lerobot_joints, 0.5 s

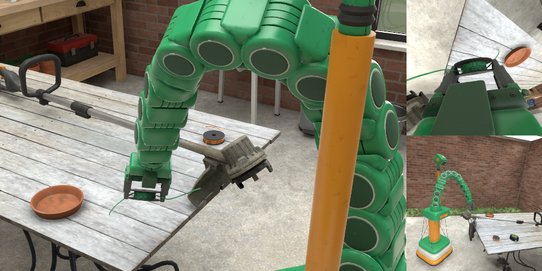R joints -42 6 -17 32 -115 -7 9, 457 363 895, 36 12 -93, 13 98 17, 78. Camera -593 475 1574, 87 -22 -44, -24 -97 0
{"j1.pos": -42.4, "j2.pos": 6.3, "j3.pos": -17.5, "j4.pos": 32.5, "j5.pos": -114.8, "j6.pos": -6.7, "j7.pos": 8.6, "grip.pos": 83}

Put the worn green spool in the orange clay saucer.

{"j1.pos": -48.7, "j2.pos": 11.0, "j3.pos": -14.7, "j4.pos": 29.9, "j5.pos": -120.6, "j6.pos": 3.5, "j7.pos": -3.5, "grip.pos": 73}
